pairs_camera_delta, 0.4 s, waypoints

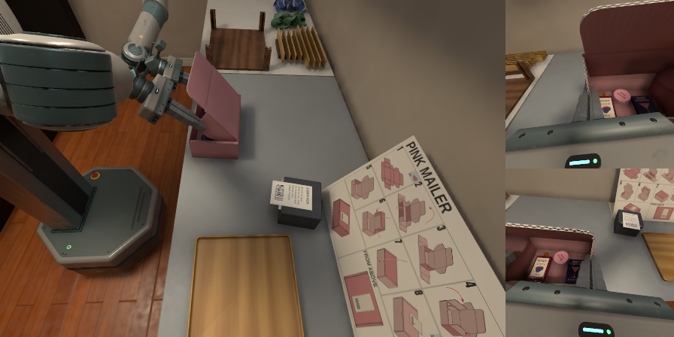R -152 -128 720, 73 41 55, -5 84 -55, 2. L -145 -283 866, 88 25 41, 7 79 -61, 2. Base. Camera 660, 6 -58 -81

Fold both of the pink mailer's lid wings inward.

R: position x=+0 y=+0 z=+0 grip=+22 | L: position x=+0 y=+0 z=+0 rotation rx=+0.1 ry=+0.0 rz=-0.1 grip=-2 | base forward=+0 left=+0 turn_left=+0.0
